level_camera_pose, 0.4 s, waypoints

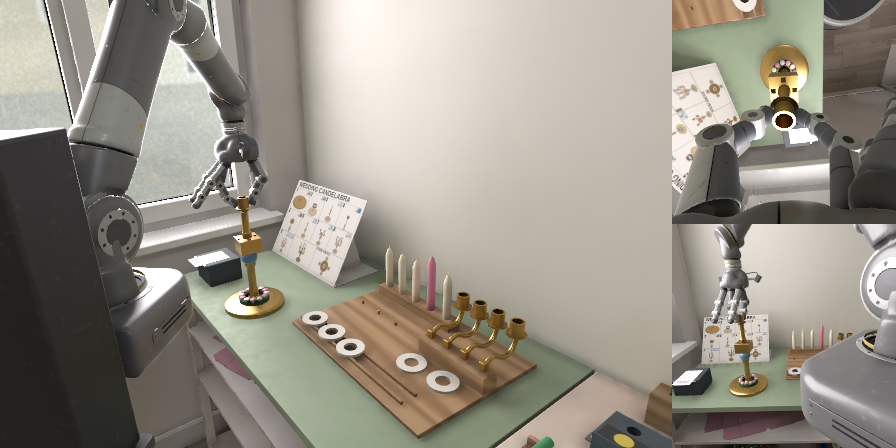R -268 322 1181, 0 100 0, -92 0 -39, 24, tips 0 -24 176, 30 123 158, 0 23 178, -30 124 158. Base. Camera 1405, -2 33 95, 100 5 0
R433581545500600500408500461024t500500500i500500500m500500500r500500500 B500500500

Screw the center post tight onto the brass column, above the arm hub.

R433581545500600500404500470007t500530485i500487510m500455475r500487510
